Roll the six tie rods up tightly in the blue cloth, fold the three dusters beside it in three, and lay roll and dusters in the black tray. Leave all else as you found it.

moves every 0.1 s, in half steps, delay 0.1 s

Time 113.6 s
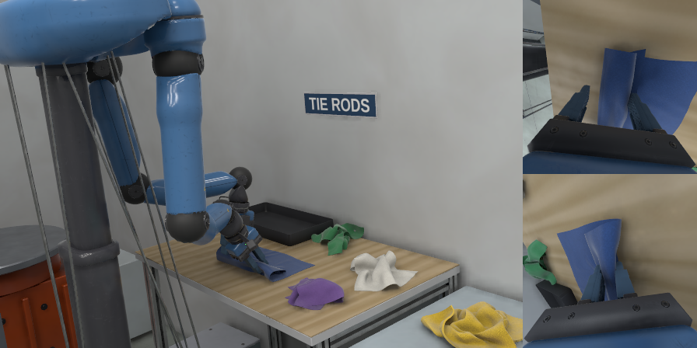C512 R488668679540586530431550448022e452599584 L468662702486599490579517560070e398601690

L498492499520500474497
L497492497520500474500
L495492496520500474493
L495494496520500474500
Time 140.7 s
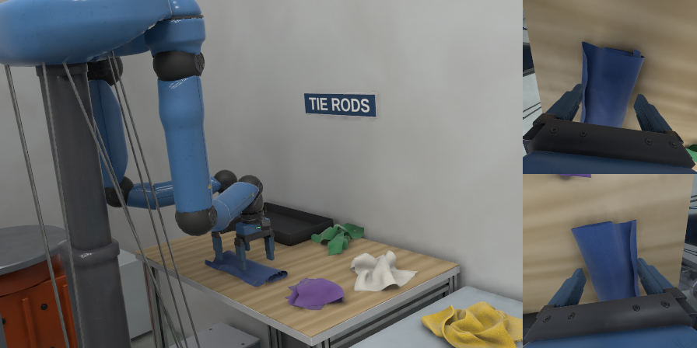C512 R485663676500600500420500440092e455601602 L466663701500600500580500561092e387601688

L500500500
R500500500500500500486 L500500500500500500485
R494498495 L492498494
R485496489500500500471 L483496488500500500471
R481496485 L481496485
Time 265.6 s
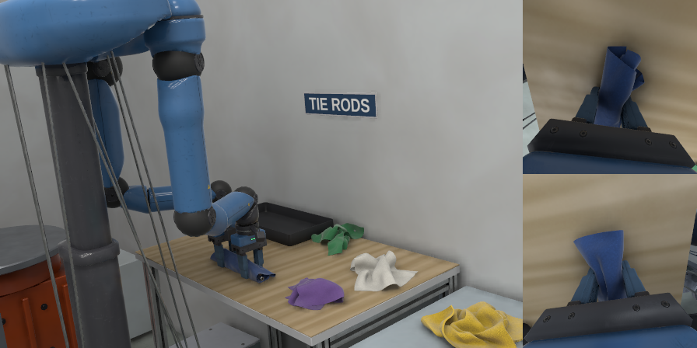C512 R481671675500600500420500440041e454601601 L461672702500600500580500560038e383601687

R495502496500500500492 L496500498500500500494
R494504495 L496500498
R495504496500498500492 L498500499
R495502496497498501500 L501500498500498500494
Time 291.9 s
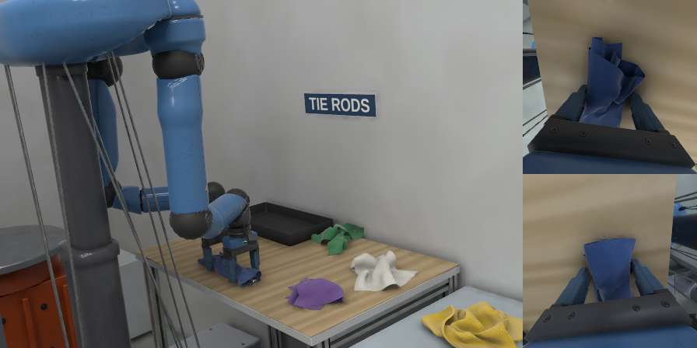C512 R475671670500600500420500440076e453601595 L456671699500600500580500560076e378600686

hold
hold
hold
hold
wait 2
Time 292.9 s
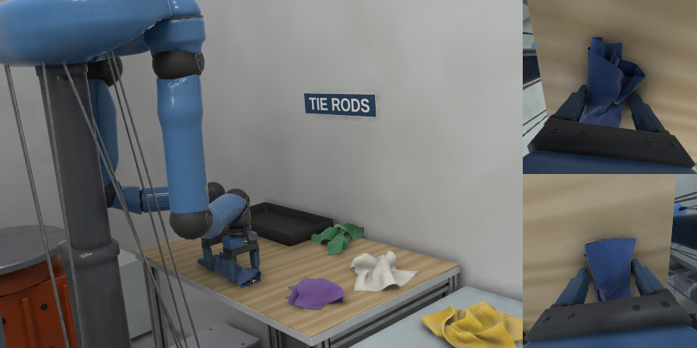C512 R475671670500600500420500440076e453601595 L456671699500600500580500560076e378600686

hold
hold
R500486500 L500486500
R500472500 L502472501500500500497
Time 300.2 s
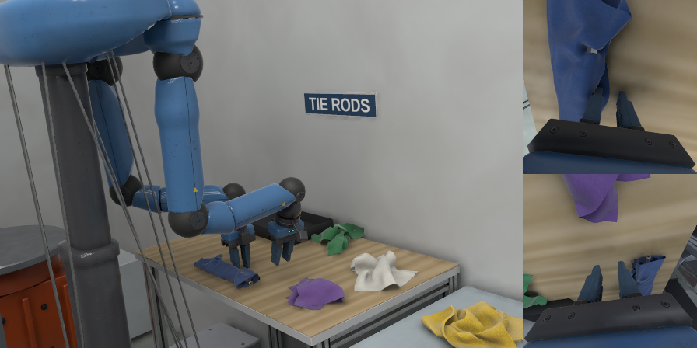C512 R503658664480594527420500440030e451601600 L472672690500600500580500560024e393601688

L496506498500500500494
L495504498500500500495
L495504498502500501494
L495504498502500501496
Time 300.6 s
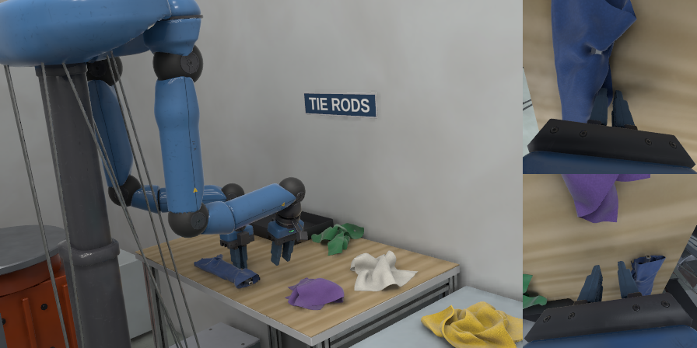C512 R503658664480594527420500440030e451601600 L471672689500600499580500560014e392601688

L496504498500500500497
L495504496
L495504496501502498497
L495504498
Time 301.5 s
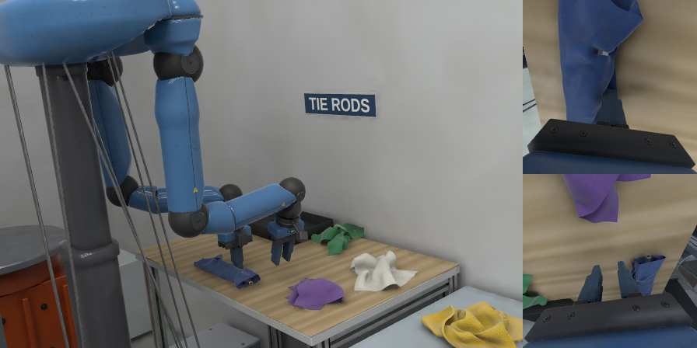C512 R503658664480594527420500440030e451601600 L470672688500600500580500560000e390601688

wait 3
L498504499494500508500
L498504499488500517500
L498504499487500518500
L498504499488500517508
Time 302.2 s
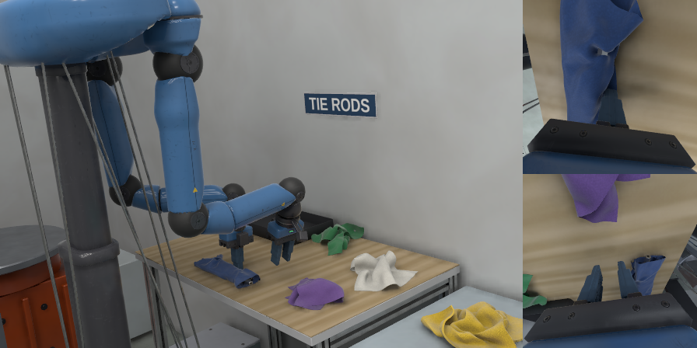C512 R503658664480594527420500440030e451601600 L470672688495600495580507560000e394601688

L500504500491500511500
L501504503496500505512
L503504503500502500500
R500498500 L505504504503502497518
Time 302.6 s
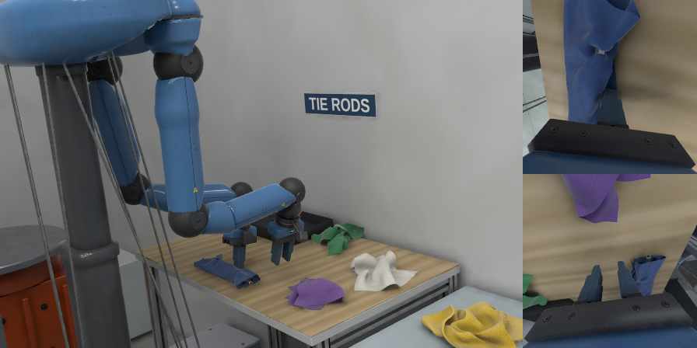C512 R503658664480594527420500440030e451601600 L470672688487599489579517559000e399601689

L506506505503500497500
L506506505502500496507
L508506508
L506506507500500500507
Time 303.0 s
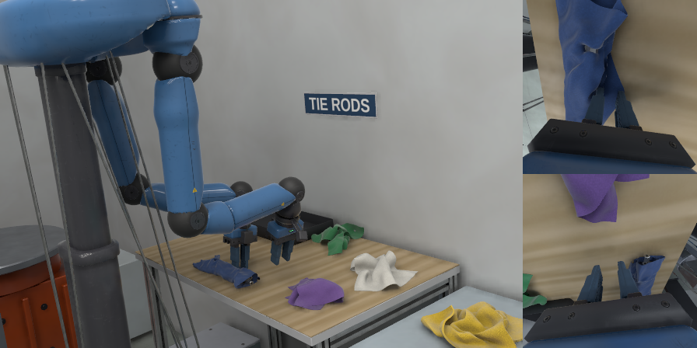C512 R502658664480594527420501440030e451601600 L471671689489599491579514559023e399601689

L506506505503500499500
L506506505503500497507
L506506505
L506506507500500500506
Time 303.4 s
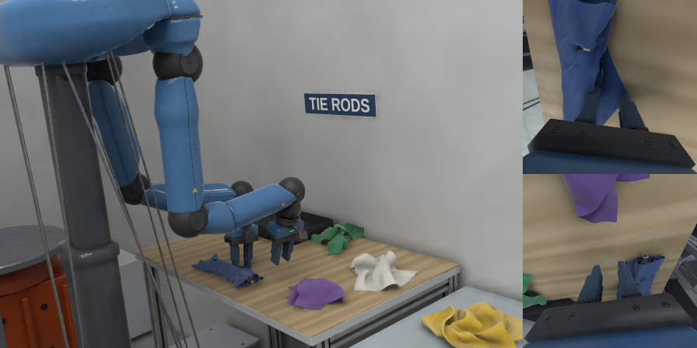C512 R503658664480594527420500440030e451601600 L472671690490599493579512560036e399601689

L506506507501500498500
L506506505
L505506504501500498500
hold
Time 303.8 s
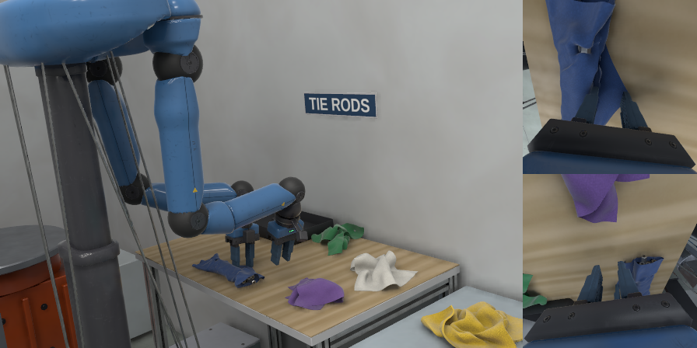C512 R503658664480594527420500440030e451601600 L473671691491599493579511560041e400600689

hold
hold
hold
hold
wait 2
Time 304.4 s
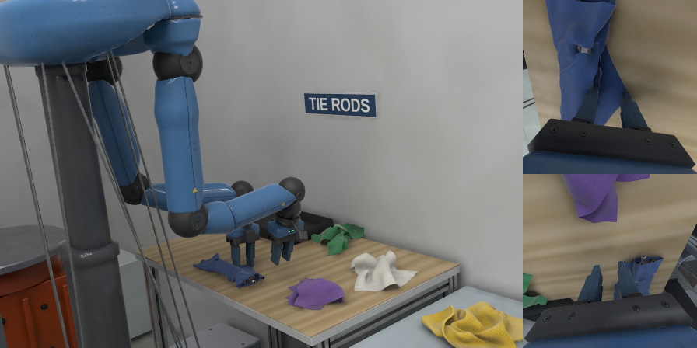C512 R503658664480594527420500440030e451601600 L473671691492599493579510560041e399600689

hold
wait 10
R485506509492500499494 L501496503
R470512519482498496488 L501488503500500500494
R461512524478498495500 L497484507499500502500
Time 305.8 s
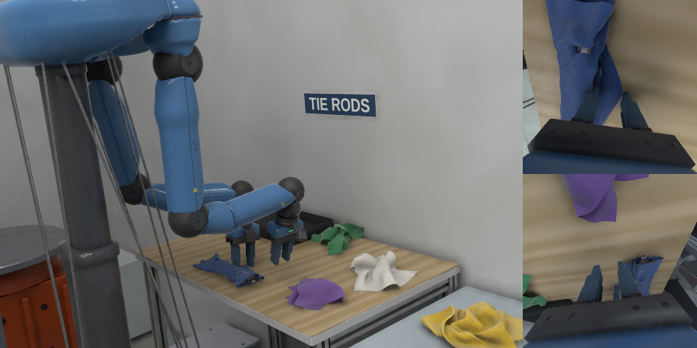C512 R501658664480595525420499440030e451601600 L474671691492599494579510560042e399601689

R457512523480500496481 L489486510
R457512523480500496500 L479490513499500502500
R457512523478498495488 L474496515498500504500
R456510524477498497500 L473500516497500503494
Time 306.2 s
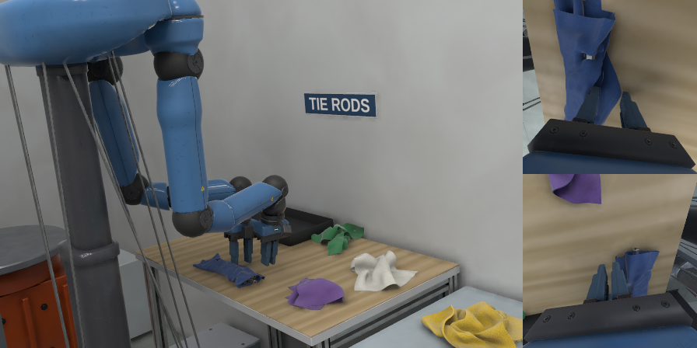C512 R492661670484598509421493440011e453601601 L471668694491599493579512560035e397601689

R459512523479498497495 L473502516497500503500
R468516518484498497500 L474504515498500504494
R475520511488500497500 L476504514498500504500
R484520506494500499500 L486510507499502502494
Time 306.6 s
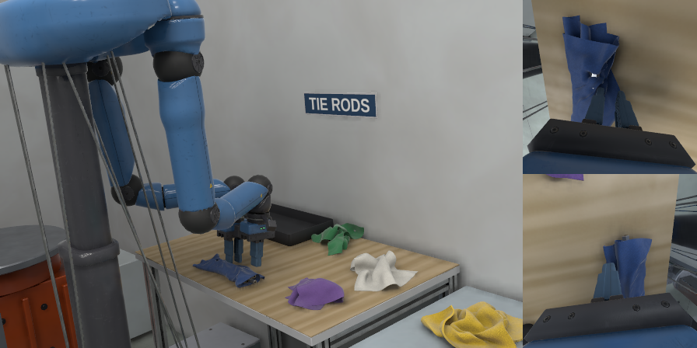C512 R484664674487599493421486440000e457601606 L465668697489599491579515560022e394601689

R491520500 L493514501
R494520499500500500500 L496510500500500500494
R496520498
R498516499 L498508499502500501497
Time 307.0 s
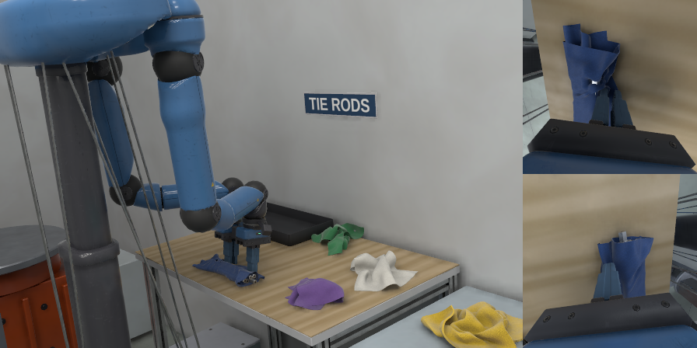C512 R481668675488599490421484441000e457601608 L464670698488599490579516559011e393601689

R498512499 L498510499
R498510499 L498510499500500500497
R498508499 L498508499
hold
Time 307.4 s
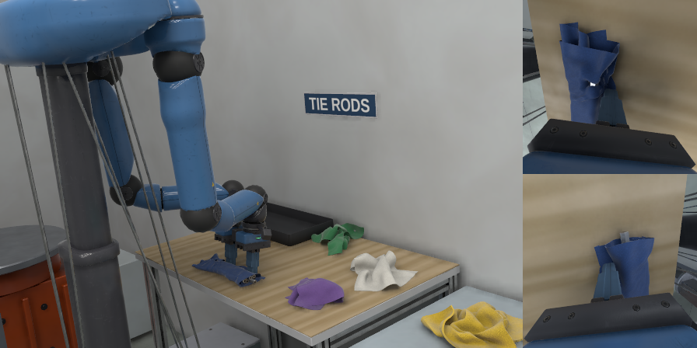C512 R481672675488599490421484441000e457601608 L463672698488599491579516559000e393601689

R500506500500500500510 L500506500500500500508
R502506501499500502508 L501506503
R504506502499500502512 L503506503499500502512
R505506504 L506506505
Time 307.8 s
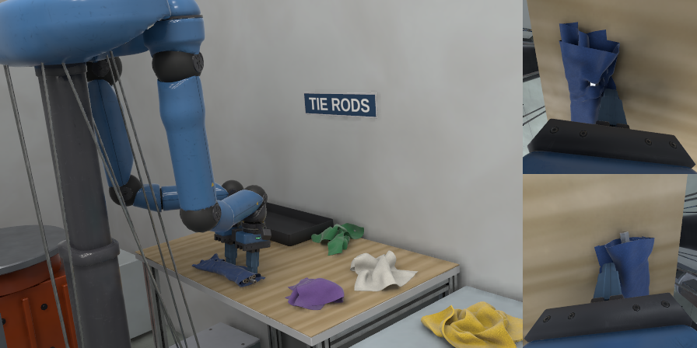C512 R481672675489599490421485441000e457601608 L463672698488599491579515559000e393601689

R508506506500500500508 L508506506500500500507
R508506506503500499500 L510506507501500498500
R509508504503500499508 L510508507502500496507
R509506504 L508506506
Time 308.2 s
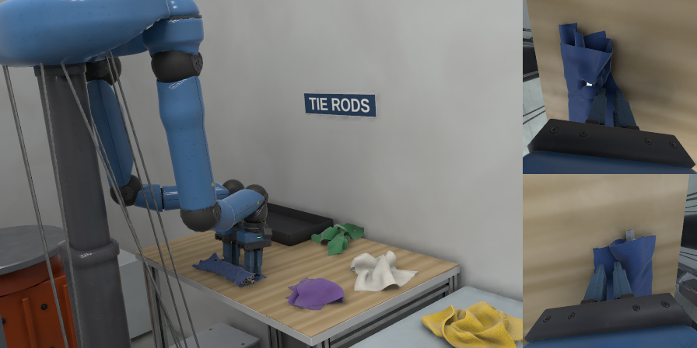C512 R481671676489599491421486441017e458601609 L464671698488599491579515559017e394601689

R508506506500500500506 L508506508500500500507
R506506505501500498500 L509506509501500498500
R506508505501500498507 L510506507501500498507
R507506503 L508506506
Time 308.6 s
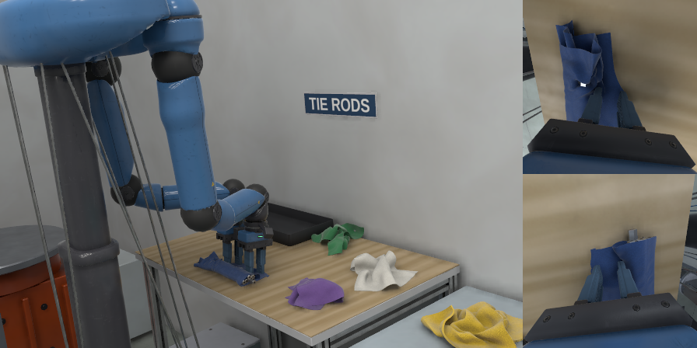C512 R483671677490599492421487441029e458601609 L465671700490599492579513559029e394601689

R509506504500500500507 L508506506500500500507
R508508506501500498500 L508506506503500499500
R506508505503500499500 L506506505503500497500
L505506504
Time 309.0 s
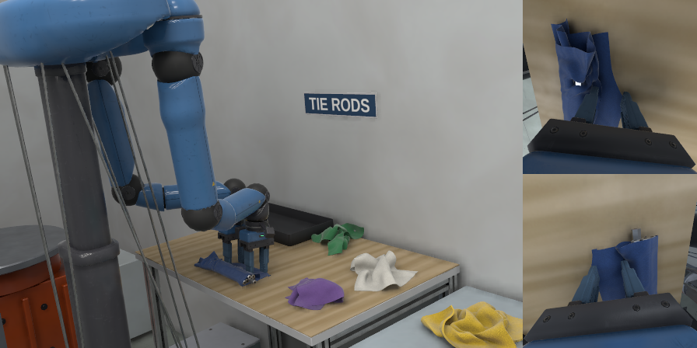C512 R484671678492599493420489441041e458601610 L467671700491599493580511559042e395601689

R503506499500498500500
hold
hold
R503500499500500500500 L504500502
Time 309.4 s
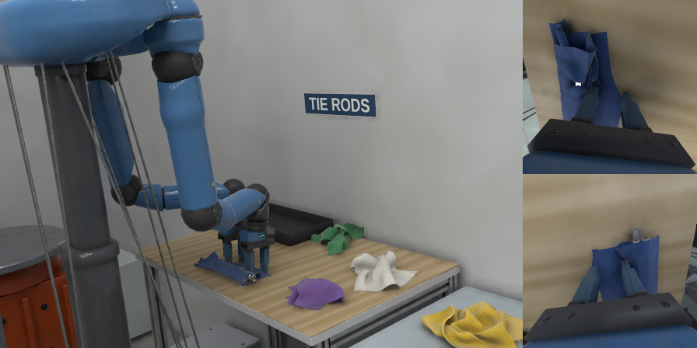C512 R485671678492600494421490440041e458601609 L467671701492599494580510559042e394601689

R503494499502500496490 L504494500503500497494
R503492499507500490490 L506490501509500491500
R498492499511500485490 L504492502511500485500
R496494498509500491500 L500496500
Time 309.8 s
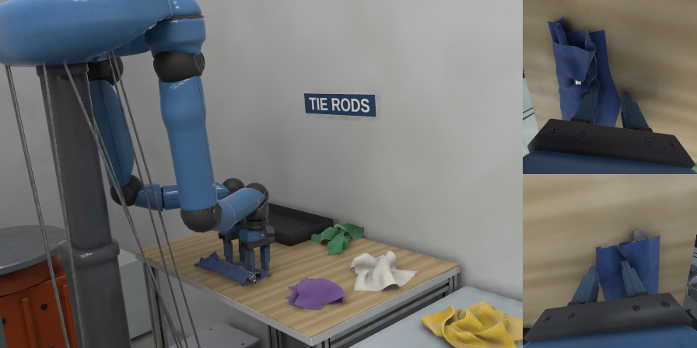C512 R485670678496600496420494440042e457601607 L468670701495600496580506560042e392601689

R498498499503500497490 L499498497502500495493
L501500498501500498500
R502502501
hold
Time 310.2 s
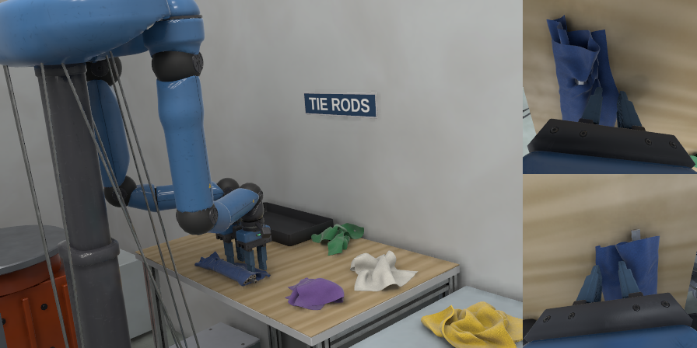C512 R485670678500600500420500440029e456601604 L468670701500600500580500560029e389601688

hold
hold
L498498499
hold
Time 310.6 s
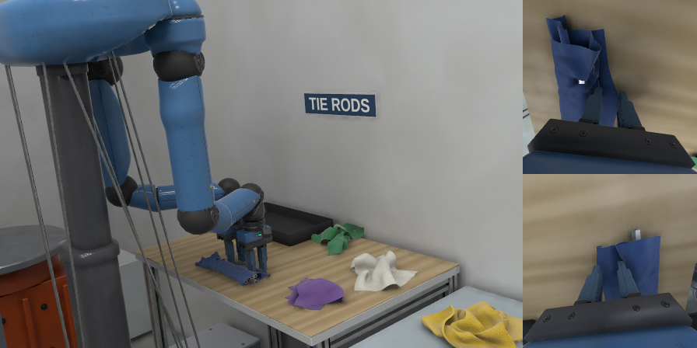C512 R485670678500600500420500440029e456601604 L468670701500600500580500560029e390601688

hold
R504502495499500502500 L506504496498500504500
R509504491497500503500 L512504492495500506500
R511506490 L514504489
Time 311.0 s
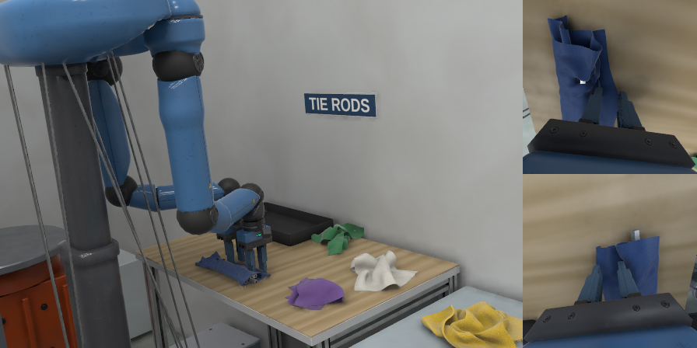C512 R485670677500600500420499440029e456601604 L468670700499600499580501560029e391601688

R510506491 L512506488
R505508494500500500497 L506508492
R500508496 L502508496
R498506499 L498506499
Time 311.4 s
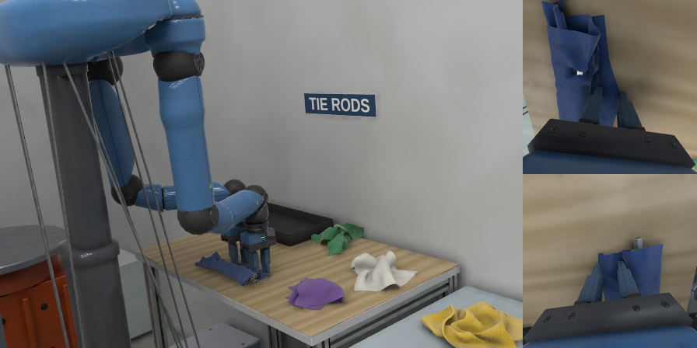C512 R487671675499600498420498440029e456601604 L471671698497600498580504560029e394601689

R500508500500500500509 L498506499500500500497
R500508500500500500497 L500506500
R499506497500500500497 L500506500500500500495
L498506499
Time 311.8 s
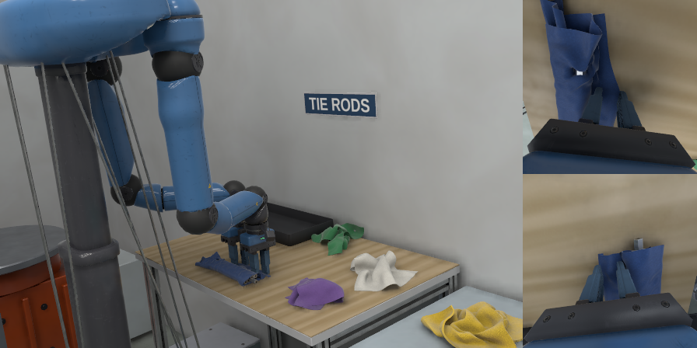C512 R487672675499600499420499440026e456601604 L471672698498600498580503560026e394601689

R497506497499500502492 L496506498499500502496
R495506496 L495506498
R495506496499500502496 L495506498499500502495
R494506495 L493506497
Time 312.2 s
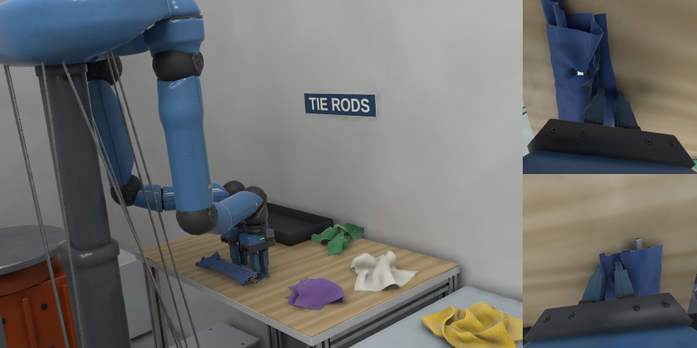C512 R487672675499600499420499440021e455601603 L471672698498600498580503560020e394601689

R494506493499500502495 L493506497499500502496
R494506493 L493506497
R495506496497500501497 L493506497500500500497
R495506496 L493506497
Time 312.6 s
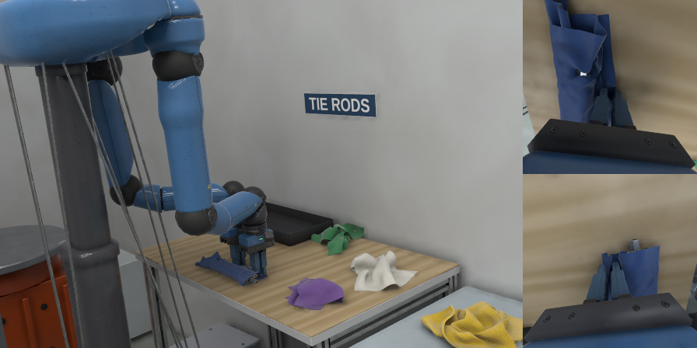C512 R486672674499600499420499440012e455601602 L470672697498600498580503560012e393601689

R495506496500500500497 L495506498499500502497
R494506495 L493506497
R494506495499500502500 L495506498500500500497
R495506496 L495506498
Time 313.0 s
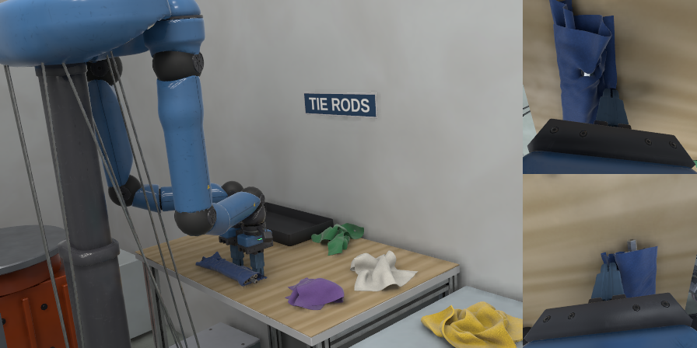C512 R485672674500600499420499440002e455601602 L469672697498600498580503560002e392601688

R495506496 L492506499
L494506499501500503504
hold
hold
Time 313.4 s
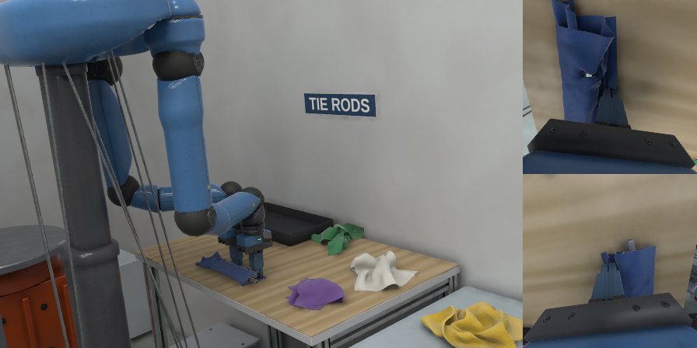C512 R485672674499600499420499440002e455601601 L469672696498600498580503560002e391601688

hold
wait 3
R506500501 L500500504501500498500
R513492506 L507494510
R518490513 L515490515501500498500
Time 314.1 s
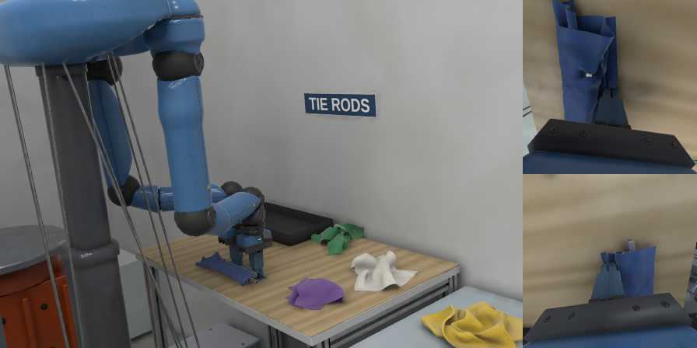C512 R485672674499600499420499440002e455601602 L469672696498600498580503560002e391601688

R521490516 L521490518
R521494516501500498500 L521494516503500499500
R521496516 L521496516
R521496518 L521496516
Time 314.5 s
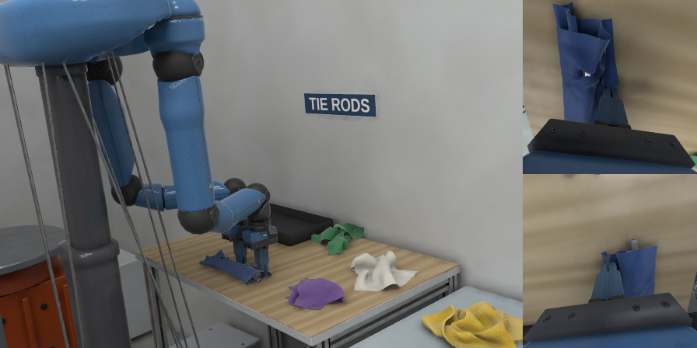C512 R489670676499600499420498440002e456601605 L472670700499600499580502560002e395601689

R521496516 L521496516501500498500
R521494516501500498500 L521494516
R521494516 L521494516
R521492516 L521492516
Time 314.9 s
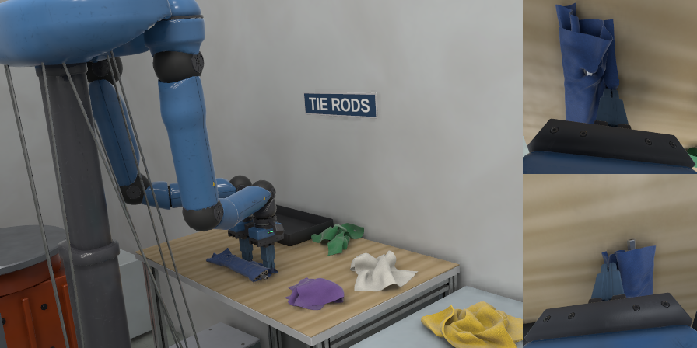C512 R494669680500600499420499440002e459601610 L477669704500600500580500560002e399600690

R519490515 L519490515
R518488514 L518488514
R518486514 L518486513501500498500
R516484514 L517484512
